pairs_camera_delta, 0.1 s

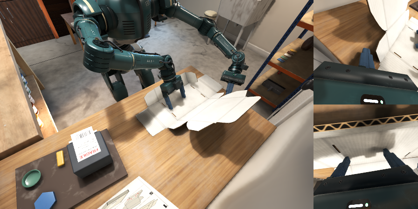R 105 -18 779, 34 82 45, 68 -55 49, 99. L 380 -52 812, -32 94 -9, -94 -30 17, 0. Base. Camera 610, 5 -62 -78

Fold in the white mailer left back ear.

R: position x=-2 y=+5 z=+9 rotation rx=+2.3 ry=-3.1 rz=+1.4 grip=+1 | L: position x=-9 y=+19 z=-5 rotation rx=+0.0 ry=-0.1 rz=+0.6 grip=+1 | base forward=+0 left=+0 turn_left=+0.0
